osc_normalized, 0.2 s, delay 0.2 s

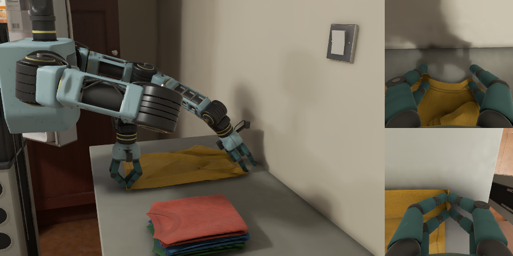R 252 -58 802, -7 -1 -100, -100 -7 7, 0, tips 19 -9 128, 19 5 127, -19 8 129, -19 -6 128. L 675 29 805, 54 4 -84, 7 -100 0, 75, tips 19 46 131, 19 -46 131, -19 -46 131, -19 47 131. Base. Camera 233 -1050 1292, 22 93 -30, 98 -22 2

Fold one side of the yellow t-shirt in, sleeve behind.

[0.000, 0.000, 0.000, 0.000, 0.000, 0.000, 1.00, 0.000, 0.000, 0.000, 0.000, 0.000, 0.000, 0.000, 0.000, 0.000, 0.000, 0.000, 0.000, 0.000, 0.000, 0.000, 0.000, 0.000, 0.000, -0.36, 0.000, 0.000, 0.000, 0.000, 0.000, 0.000, 0.000, 0.000, 0.000, 0.000, 0.000, 0.000, 0.000, 0.000, 0.000]
